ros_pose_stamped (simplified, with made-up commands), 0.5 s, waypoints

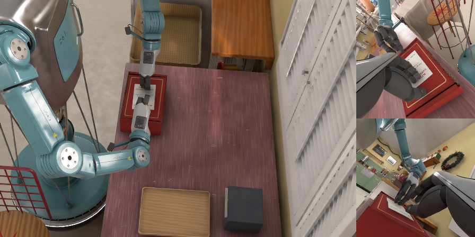R 366 -50 884, -3 83 -56, 8 56 83, 18, tips 16 31 125, 21 63 125, 4 64 125. L 359 82 859, 0 10 -99, -6 99 10, 24, tips 15 -27 124, 21 -67 125, 4 -66 125. Base. Camera 513 -1057 2224, -1 59 -81, 99 11 6
right_pose: {position: {x: 0.3655, y: -0.0502, z: 0.8840}, orientation: {x: -0.031, y: -0.882, z: -0.469, w: 0.031}}
right_gripper: {position: 0.0177}
right_thumb: {thumb_x: 0.0155, thumb_y: 0.0306, thumb_z: 0.1248}
right_index: {index_x: 0.0211, index_y: 0.0629, index_z: 0.1255}
right_middle: {middle_x: 0.0037, middle_y: 0.0637, middle_z: 0.1253}
left_pose: {position: {x: 0.3586, y: 0.0824, z: 0.8586}, orientation: {x: -0.032, y: 0.998, z: 0.051, w: 0.002}}
left_gripper: {position: 0.0242}
left_thumb: {thumb_x: 0.0150, thumb_y: -0.0273, thumb_z: 0.1242}
left_index: {index_x: 0.0210, index_y: -0.0669, index_z: 0.1255}
left_middle: {middle_x: 0.0041, middle_y: -0.0660, middle_z: 0.1255}
base: {forward: 0.0000, left: 0.0000, turn_left: 0.000}

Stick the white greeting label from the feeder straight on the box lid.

right_pose: {position: {x: 0.3590, y: -0.1493, z: 0.9422}, orientation: {x: -0.104, y: -0.925, z: -0.364, w: -0.037}}
right_gripper: {position: 0.0401}
right_thumb: {thumb_x: 0.0155, thumb_y: 0.0193, thumb_z: 0.1248}
right_index: {index_x: 0.0211, index_y: 0.0742, index_z: 0.1255}
right_middle: {middle_x: 0.0037, middle_y: 0.0748, middle_z: 0.1253}
left_pose: {position: {x: 0.3586, y: 0.0834, z: 0.8556}, orientation: {x: -0.033, y: 0.998, z: 0.052, w: 0.001}}
left_gripper: {position: 0.0274}
left_thumb: {thumb_x: 0.0155, thumb_y: -0.0268, thumb_z: 0.1241}
left_index: {index_x: 0.0211, index_y: -0.0706, index_z: 0.1262}
left_middle: {middle_x: 0.0041, middle_y: -0.0694, middle_z: 0.1270}
base: {forward: -0.0004, left: -0.0006, turn_left: 0.000}
